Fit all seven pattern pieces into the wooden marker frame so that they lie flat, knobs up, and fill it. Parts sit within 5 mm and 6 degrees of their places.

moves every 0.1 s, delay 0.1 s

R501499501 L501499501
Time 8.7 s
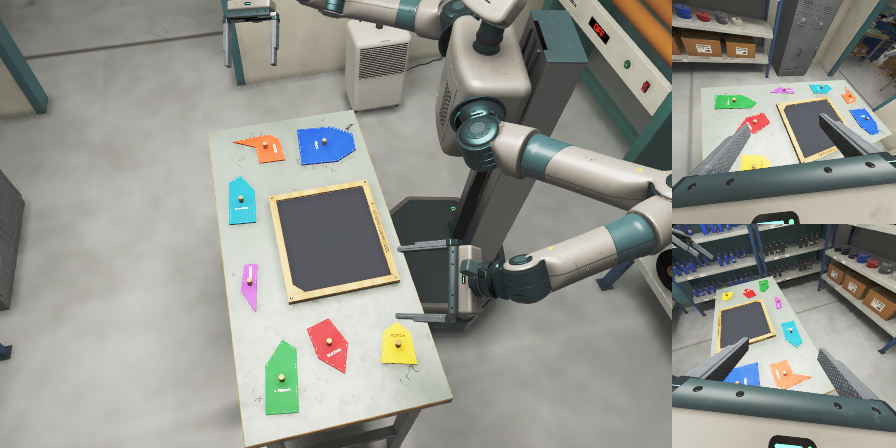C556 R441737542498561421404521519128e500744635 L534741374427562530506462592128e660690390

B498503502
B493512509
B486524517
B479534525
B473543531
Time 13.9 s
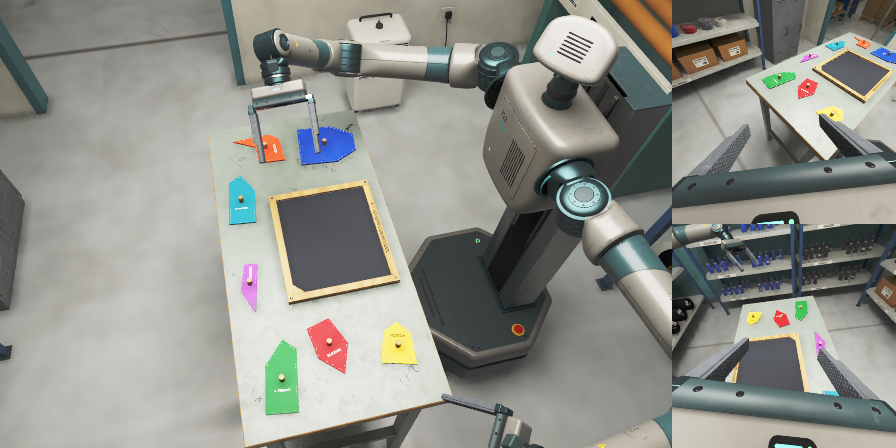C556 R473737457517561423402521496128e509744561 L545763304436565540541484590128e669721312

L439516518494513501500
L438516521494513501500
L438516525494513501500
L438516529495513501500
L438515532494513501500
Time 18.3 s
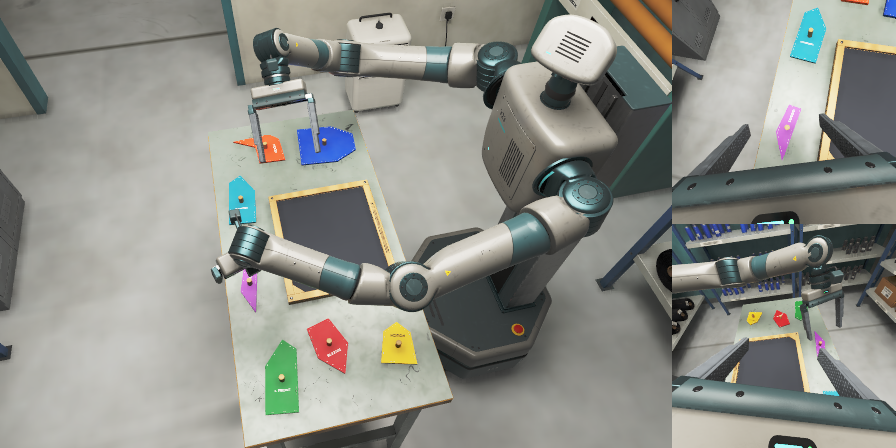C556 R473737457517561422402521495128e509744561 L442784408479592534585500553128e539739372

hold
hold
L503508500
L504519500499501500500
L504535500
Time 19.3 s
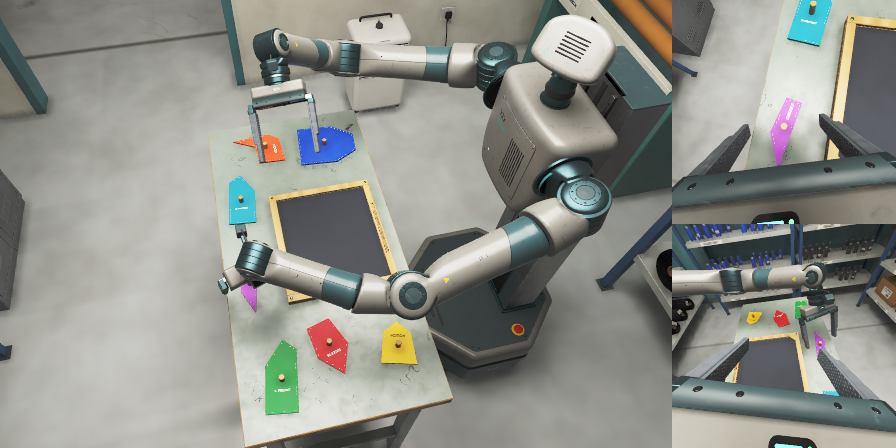C556 R473737457517561422402521495128e509744561 L443801408480592533585500552128e541748371

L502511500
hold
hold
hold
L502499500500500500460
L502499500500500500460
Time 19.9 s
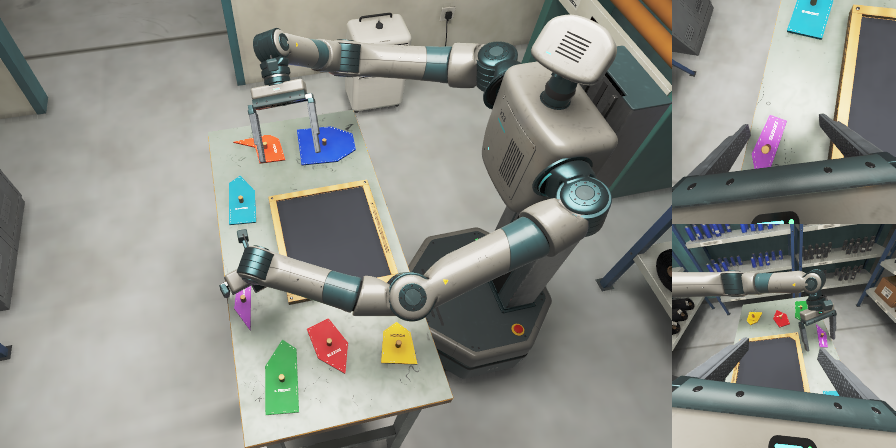C556 R473737457517561422402521495128e509744561 L443805408480592533585500552128e541751372

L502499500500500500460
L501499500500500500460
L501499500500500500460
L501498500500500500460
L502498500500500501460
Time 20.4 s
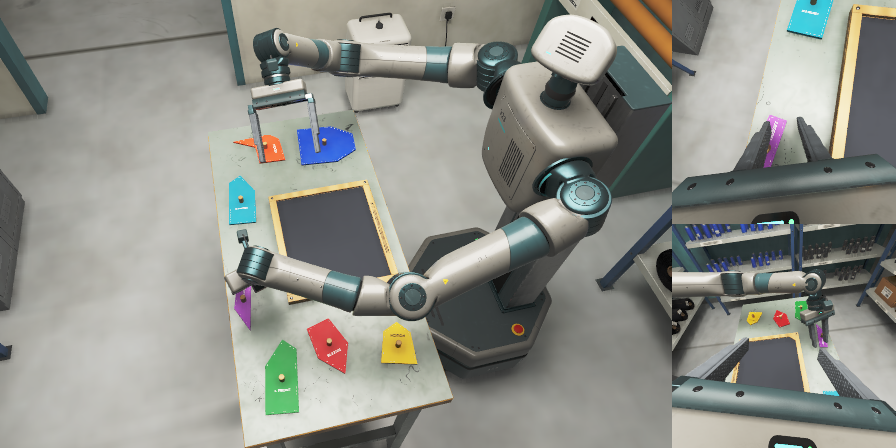C556 R473737457517561422402521495128e509744561 L443805408480592533585500552048e541751372

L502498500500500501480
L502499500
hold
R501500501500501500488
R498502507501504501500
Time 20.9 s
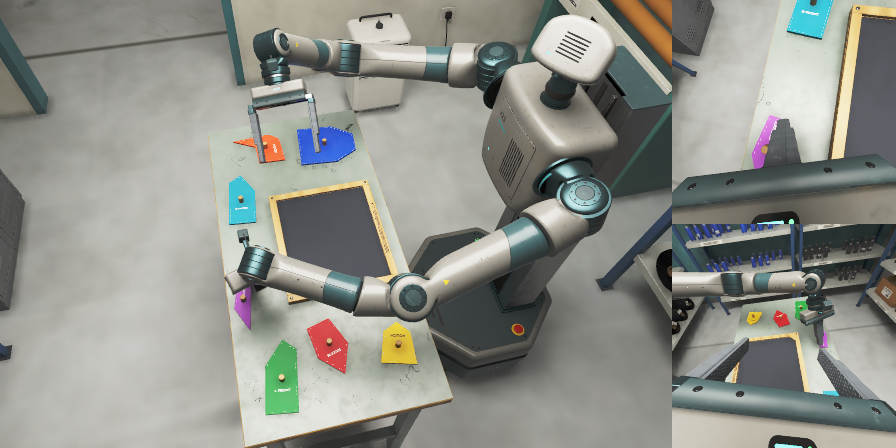C556 R473737457517561422402521495128e509744561 L443805408479592533585501552000e541751371

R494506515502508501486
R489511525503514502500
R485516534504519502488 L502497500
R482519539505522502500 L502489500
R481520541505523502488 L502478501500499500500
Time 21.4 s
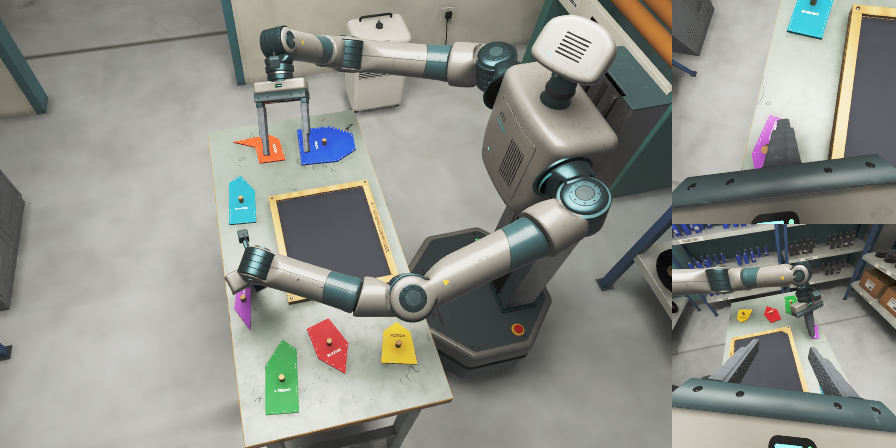C556 R469740464505563423402519509092e512745569 L443805408479592533585500552000e542751371

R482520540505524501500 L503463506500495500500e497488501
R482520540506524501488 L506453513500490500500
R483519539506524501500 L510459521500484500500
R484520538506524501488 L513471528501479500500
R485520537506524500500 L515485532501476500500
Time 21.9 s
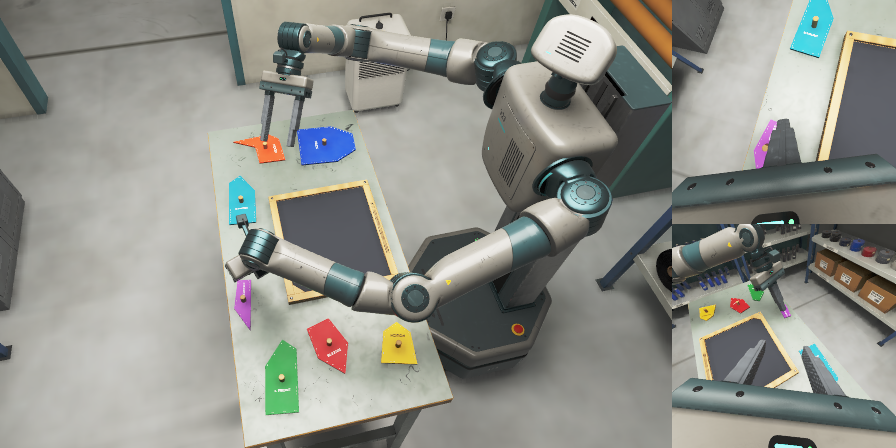C556 R461749480479569431411516542068e520747584 L444792412476592531580501560000e542747369

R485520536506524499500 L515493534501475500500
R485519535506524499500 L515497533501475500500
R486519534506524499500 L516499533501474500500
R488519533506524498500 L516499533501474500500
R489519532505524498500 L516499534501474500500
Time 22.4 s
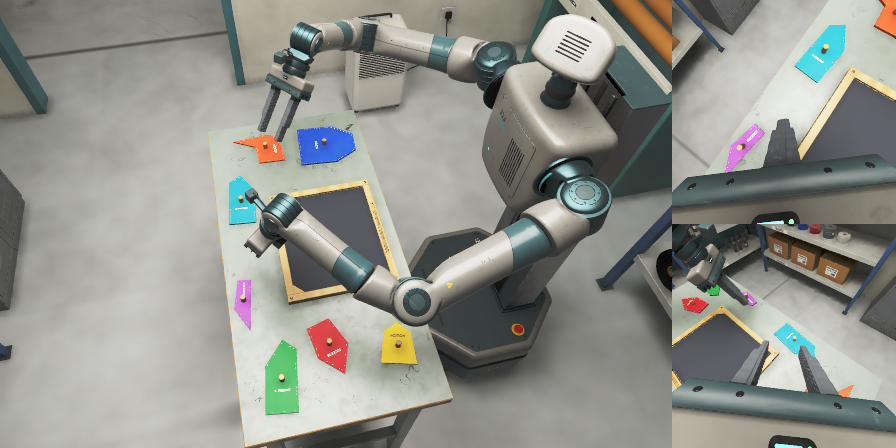C556 R455757495459574447430512570056e525747593 L450789425467592521555501583000e543750368

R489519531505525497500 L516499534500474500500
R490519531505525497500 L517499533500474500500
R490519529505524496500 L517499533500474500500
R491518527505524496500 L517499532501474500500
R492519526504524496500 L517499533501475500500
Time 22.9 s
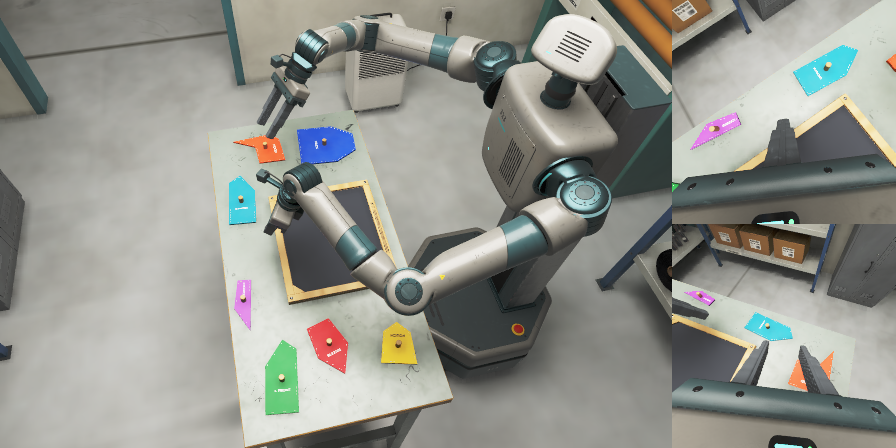C556 R450766508448579468458509590056e527747595 L456789438461592508522501598000e540753376

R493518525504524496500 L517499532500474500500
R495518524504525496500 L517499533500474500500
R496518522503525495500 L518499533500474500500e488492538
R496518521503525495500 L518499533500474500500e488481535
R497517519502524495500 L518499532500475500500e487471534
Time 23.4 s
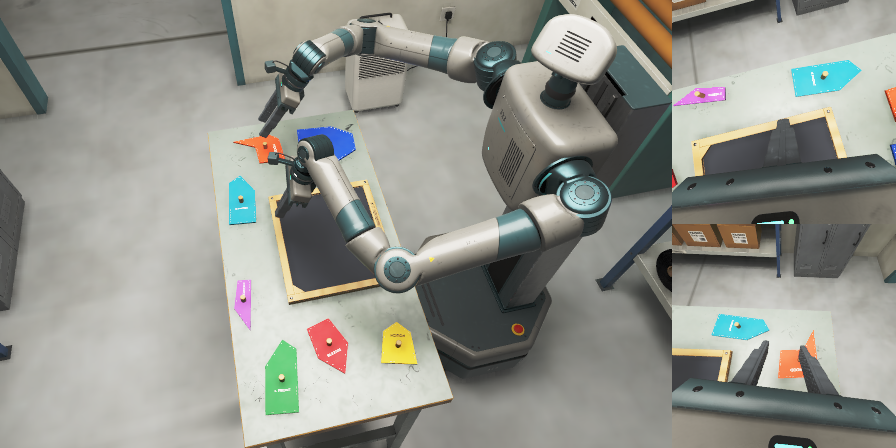C556 R446774518446584490491506599056e525749592 L462789452461592494486500599000e536753390

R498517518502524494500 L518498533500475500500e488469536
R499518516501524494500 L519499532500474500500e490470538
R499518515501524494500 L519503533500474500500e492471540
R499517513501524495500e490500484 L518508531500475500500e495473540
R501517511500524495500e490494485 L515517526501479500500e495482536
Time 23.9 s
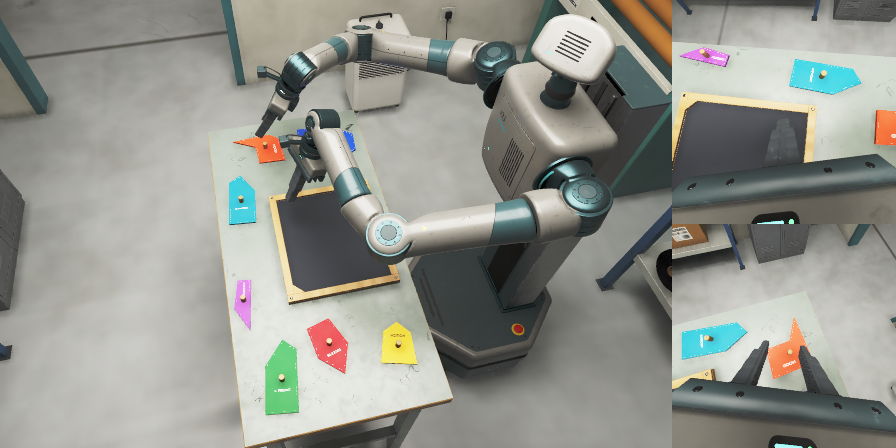C556 R445781526453588509525503597056e521751586 L469789465465592480452501587000e531742404

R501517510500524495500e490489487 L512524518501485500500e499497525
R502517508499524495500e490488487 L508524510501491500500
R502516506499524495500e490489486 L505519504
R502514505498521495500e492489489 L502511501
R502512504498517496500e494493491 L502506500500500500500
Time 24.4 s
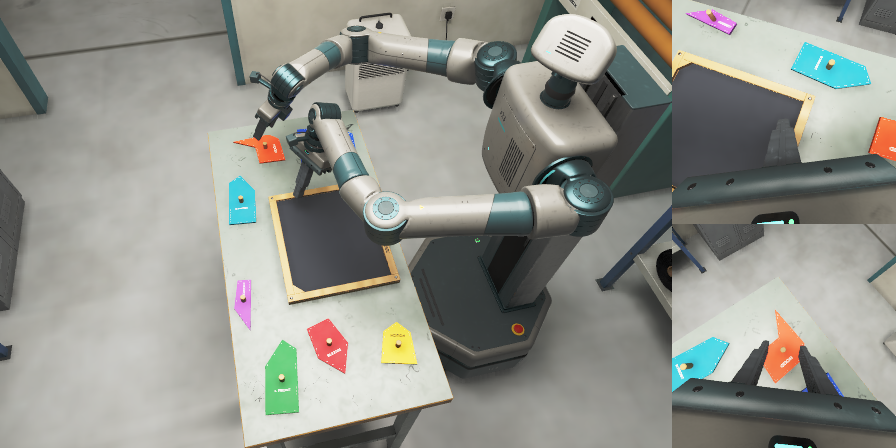C556 R445789530466591522556501583056e518747581 L473797473470592474435500576000e530739414

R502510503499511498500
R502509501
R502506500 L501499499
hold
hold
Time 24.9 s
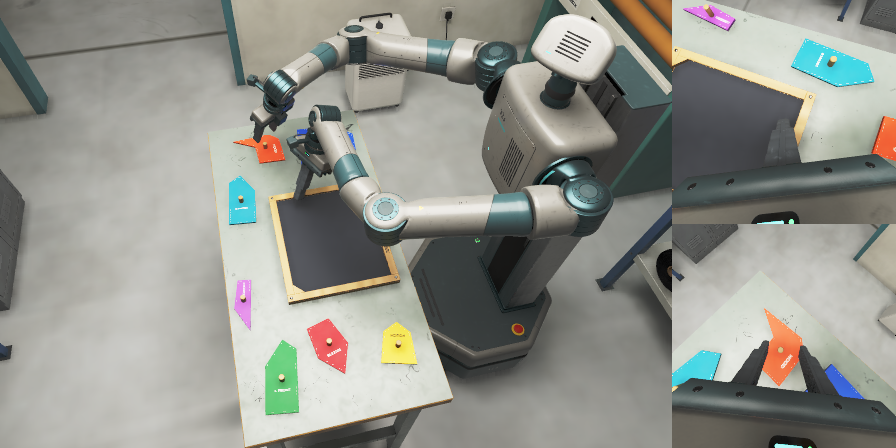C556 R445794531473593526568500573056e516746579 L473799473470592474435500576000e530740414

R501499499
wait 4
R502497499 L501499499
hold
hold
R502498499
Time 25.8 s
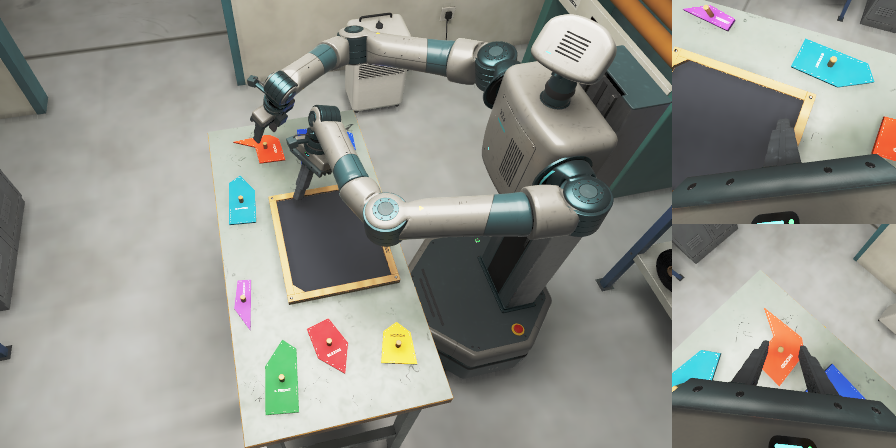C556 R445794531472593526568500573056e516746579 L473799473470592474435500576000e530740414

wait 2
L501487497500501500510
L499477494500503500515
L494471484500509500500
L489473473500516500507
L484481464500521500500
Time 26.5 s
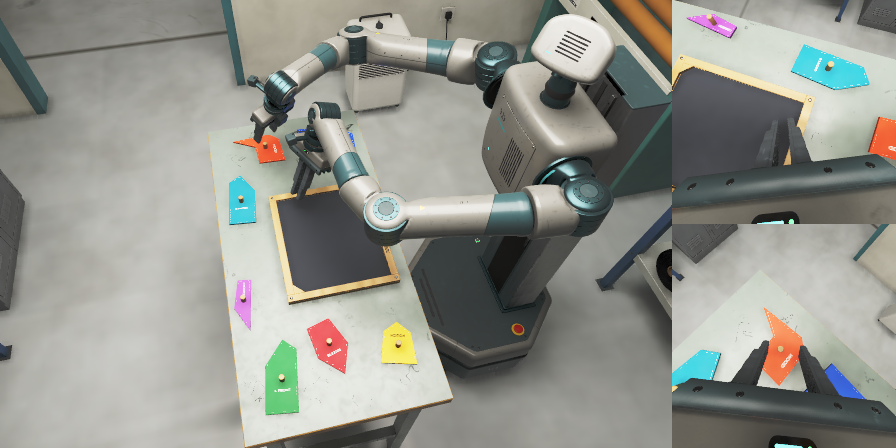C556 R445794531473593526568500573056e516746579 L473794471469592475437500578015e530737411

L483489459499524500507
L482495459499525500500
L483497459499525500508
L483499459499525500500
L483499458499525500507
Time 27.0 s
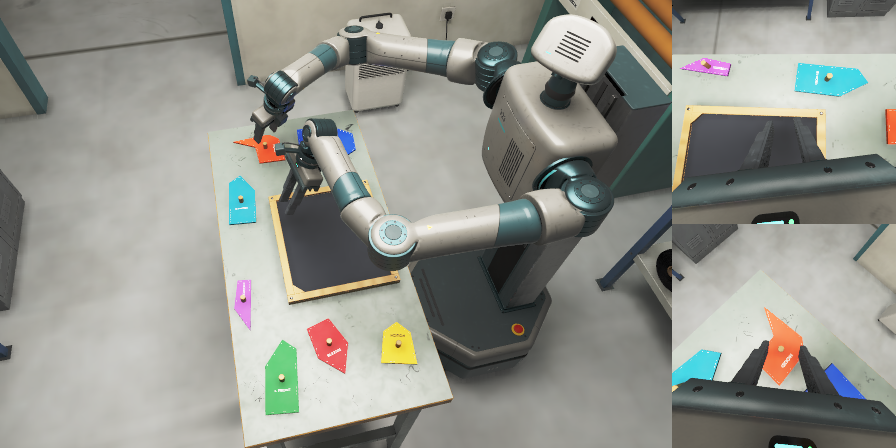C556 R445794531473593526568500573056e516746579 L465790456463592485465502594037e532733392

L483499458499525500500
L483499458500525500500
L484499459500525500500
L483499459499525500500
L484498459499526500500
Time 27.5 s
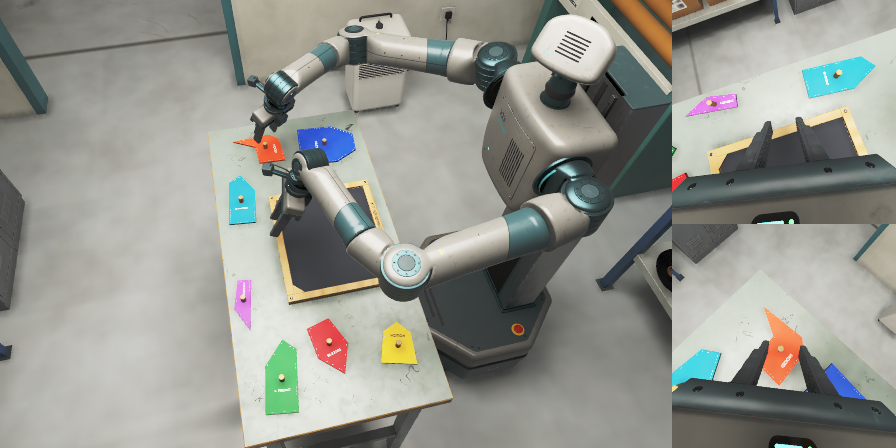C556 R445794531472593526568500573056e517746579 L458790440461592497499503600044e537734375

L484498459499526501500
L484498458499525501500
L484499458499525501500
L484499458500525501500
L484499458500525501500
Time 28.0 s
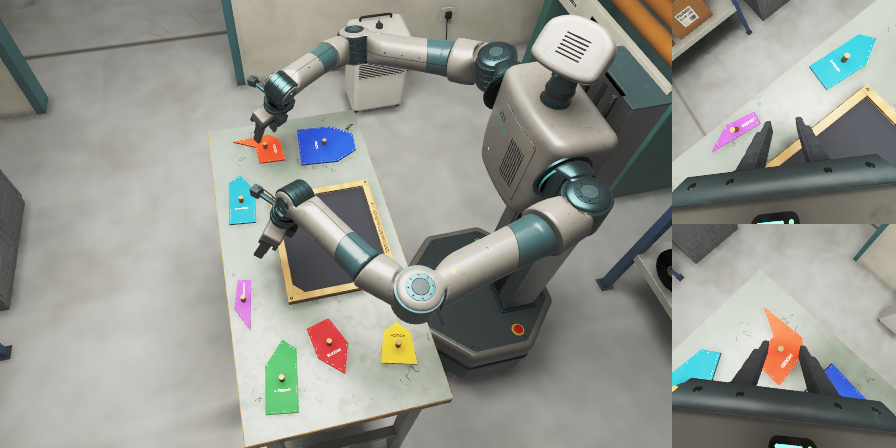C556 R445794531472593526568500573056e517746579 L451790423462592510534504594044e543734363

L484499458499525501500
L485499458499525501500
L485499459499526501500
L486501459499525501500
L488504464499522501500
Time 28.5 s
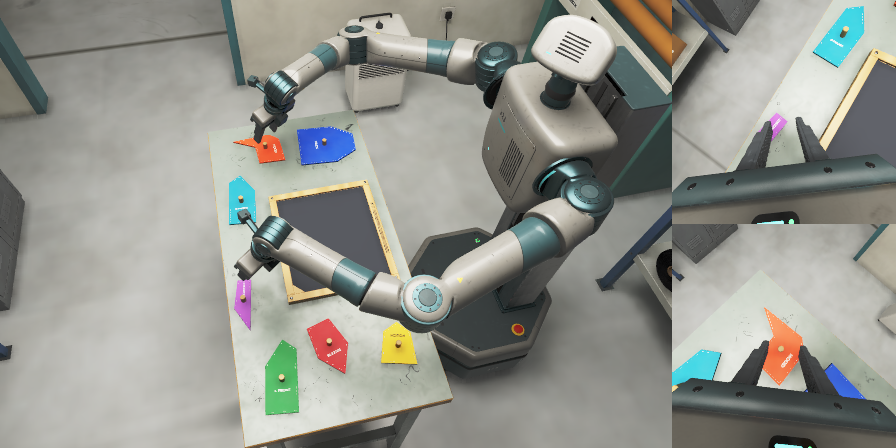C556 R445794531472593526568500573056e517746579 L444790407468592522565504576044e545735359

L491508471499518501500
L495510481499512501500
L498509489
L500506495
hold
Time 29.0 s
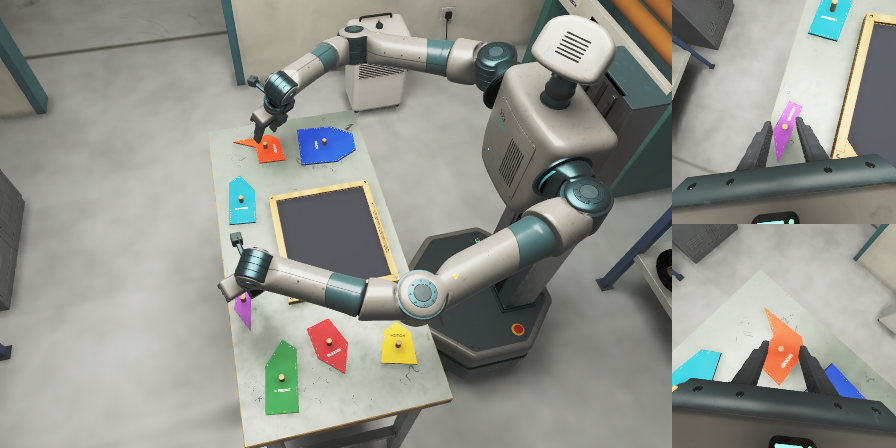C556 R445794531472593526568500573056e517746579 L440793396473592529581505559044e543736363

hold
hold
hold
L501508501499501499500
L500517501499501498500
L500526501
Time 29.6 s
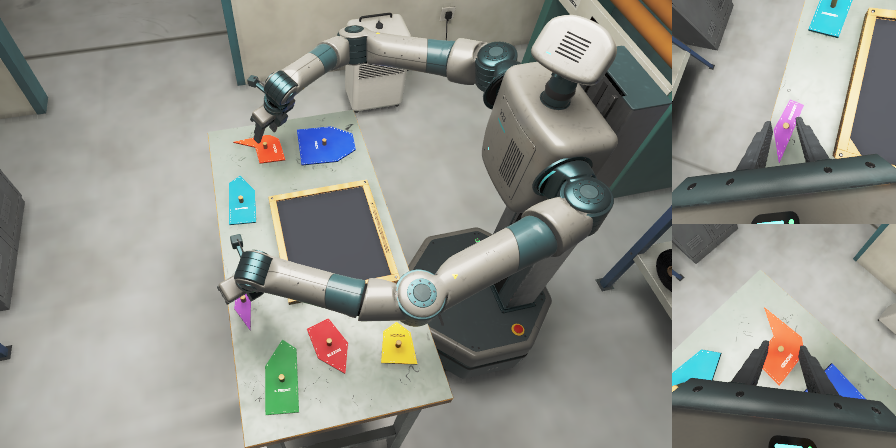C556 R445794531472593526568500573056e517746579 L440794395473592528581506558044e543737363

L501528501499500499500
L502525500
L502518500
L502510500
L502505500
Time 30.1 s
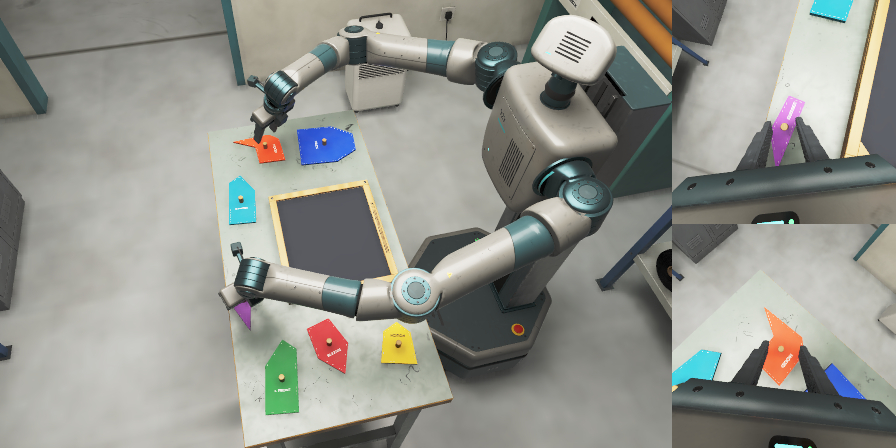C556 R445794531473593526568500573056e517746579 L440804396475593527582505558044e542741367

hold
hold
L502500500500500500460
L502499500500500500460
L502499500500500500460
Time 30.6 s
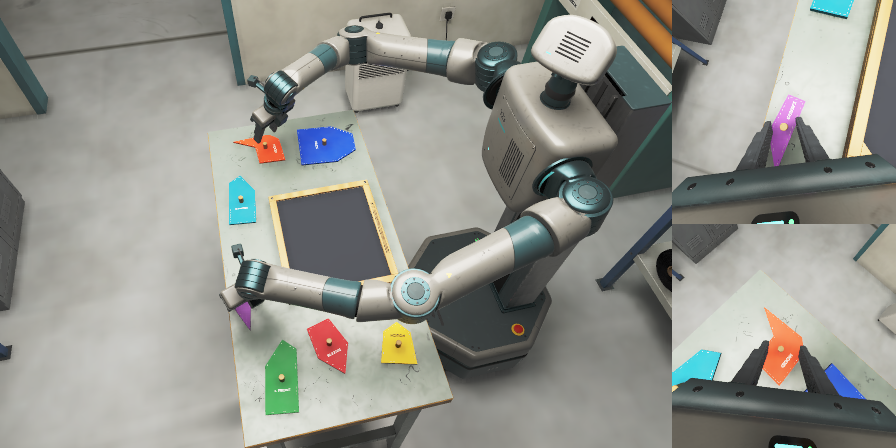C556 R445794531472593526568500573056e517746579 L440806396475593527582505558043e542742367

L501499500500500500486
L501498499
L501490499
L502479500
L503461502500498500500
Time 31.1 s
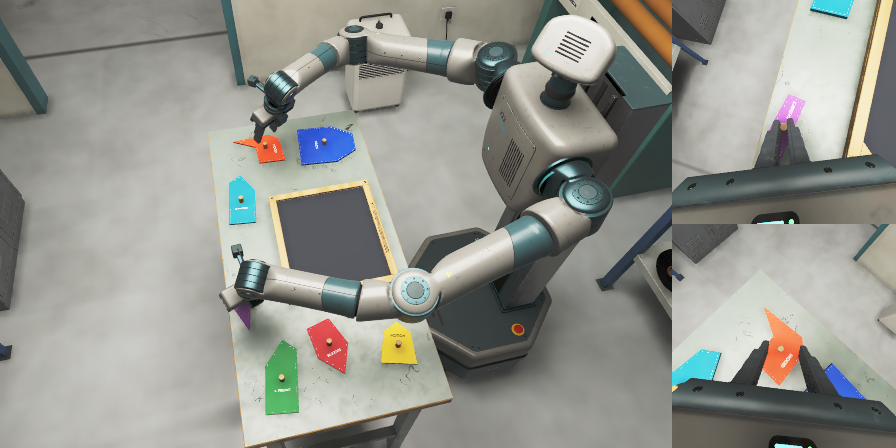C556 R445794531473593526568500573056e517746579 L440806396475593527582505558013e542742367

L505449506500496500500
L508453516501490500500
L512467527501484500500
L515482534501479500500
L516491538501477500500
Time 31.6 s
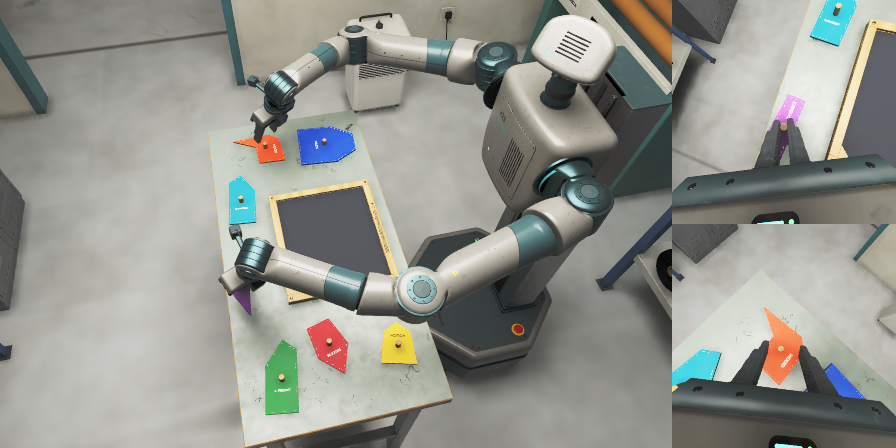C556 R445794531472593526568500573056e517746579 L441790400473593525576505565013e543734363

L517495538502476500500
L517497539502476500500
L517498539502476500500
L517499539502476500500
L518499538502476499500
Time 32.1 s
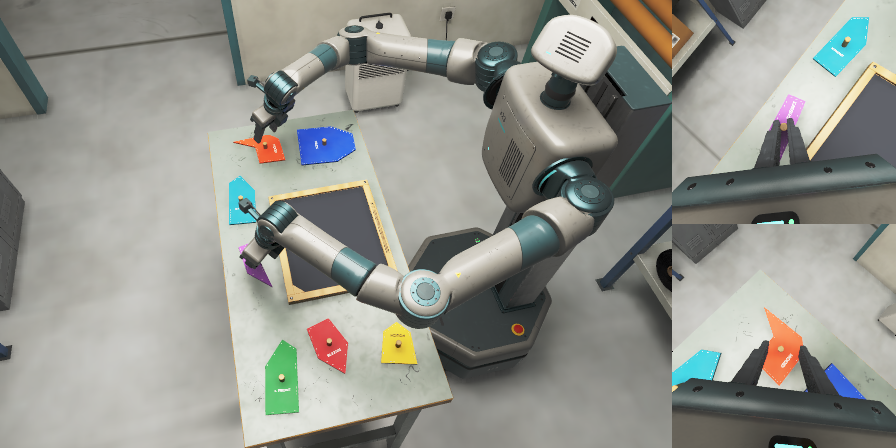C556 R445794531473593526568500573056e517746579 L447788415466593516550504586013e544733361

L518499538502475499500
L518499538501475500500
L518499538501475500500
L517499538501476500500
L517498538501476500500
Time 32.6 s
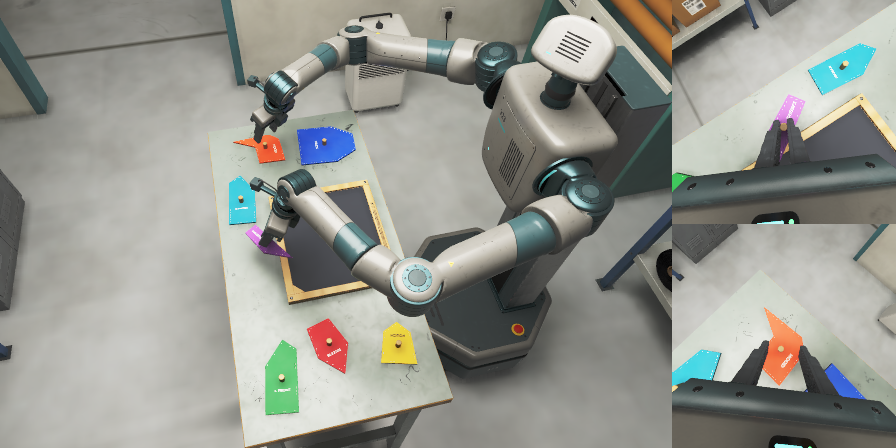C556 R445794531473593526568500573056e517746579 L454788431463593505518502598013e540732368

L518498538501476500500
L518498537500475501500
L518499537500475501500
L519499537500475501500
L519499537500475501500
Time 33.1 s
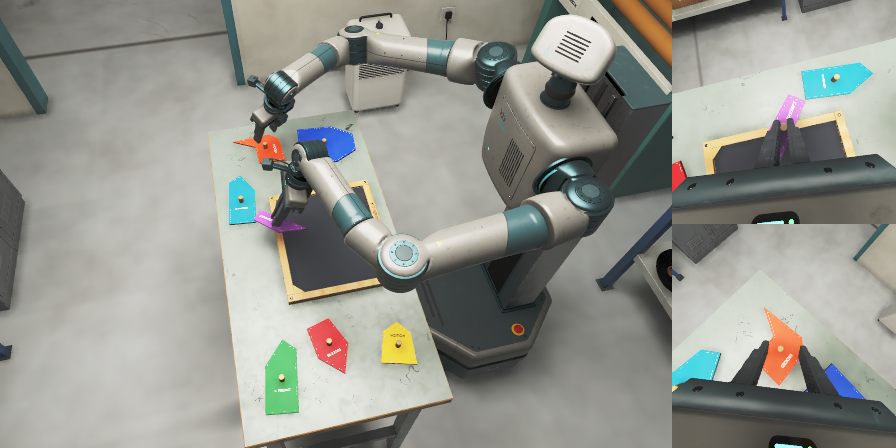C556 R445794531473593526568500573056e517746579 L460788446463592492484502599013e535731382

L519499537501476501500
L519499537501476501500
L519500537501476501500
L519505538500475500500
L519511537500476500500
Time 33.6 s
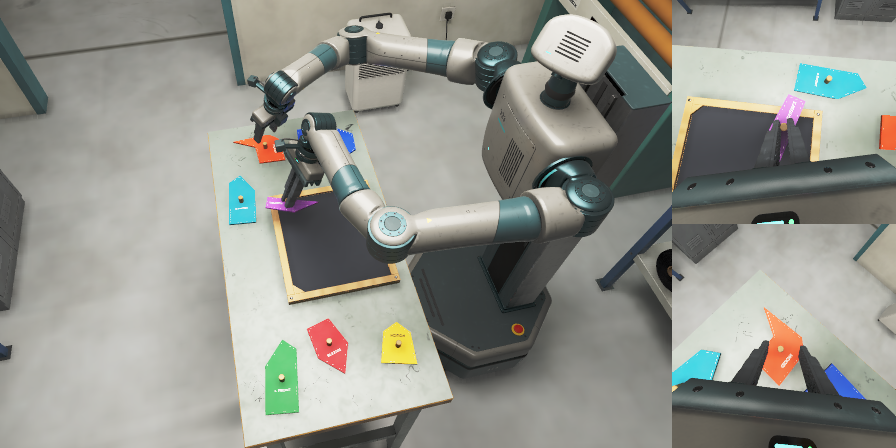C556 R445794531473593526568500573056e516746579 L467788461466592481452500587013e531731399

L515521529500481501500
L511527519500488501500
L507525509
L504519503
L502510501
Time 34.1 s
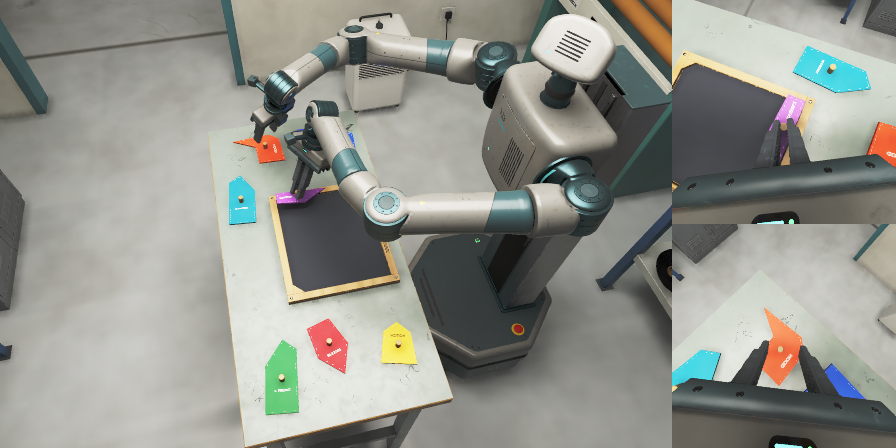C556 R445794531473593526568500573056e516746579 L473796472471592473432500573013e530736414

L502505500
hold
hold
L501499499500499500500
hold
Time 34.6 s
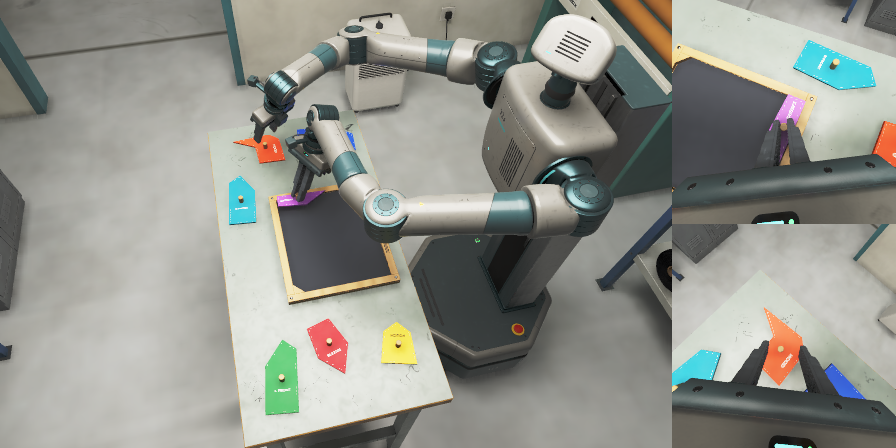C556 R445794531472593526568500573056e516746579 L473799473471592473432500573013e530738415

hold
hold
R500508497 L501502499501499499500
R499517496499500500500 L501504499502499499500
R499525496 L501505499502499499500
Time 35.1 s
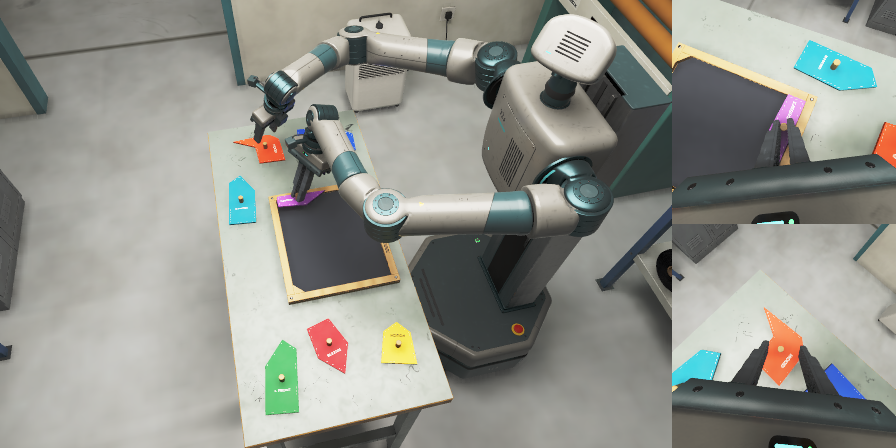C556 R445794531472593526568500573056e516746579 L473799473472592473431500572013e530738415

R500526497 L501504499
R501523498 L501504499
R501516499 L502504499
R501510500 L501504499
L500503500
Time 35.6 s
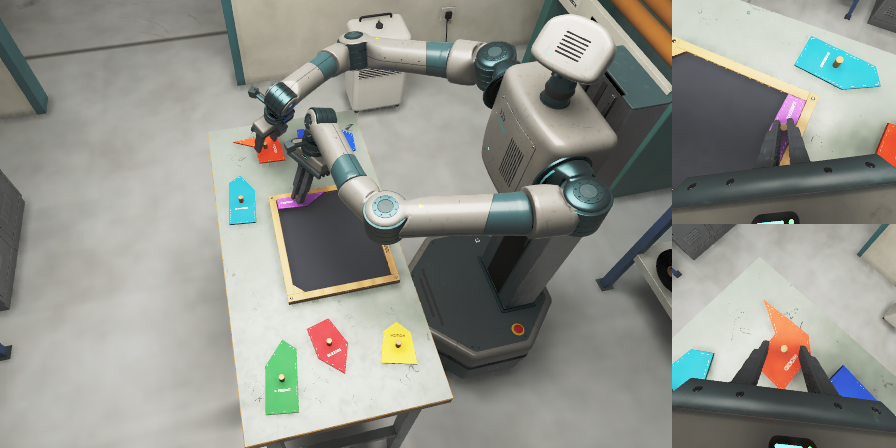C556 R445804530473593525568500573056e517751578 L473802473473593474430500572013e530739414

R501502500 L500503500
hold
L501502500
hold
R501498499500500500460
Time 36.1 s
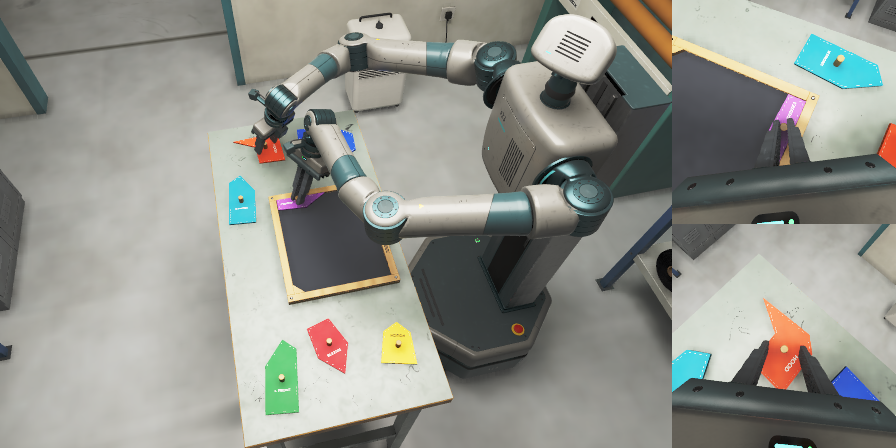C556 R445806530473593525568501573056e517752578 L472803473473593474430500572013e530740415

R501498499500500500460
R501498499500500500461
hold
hold
hold
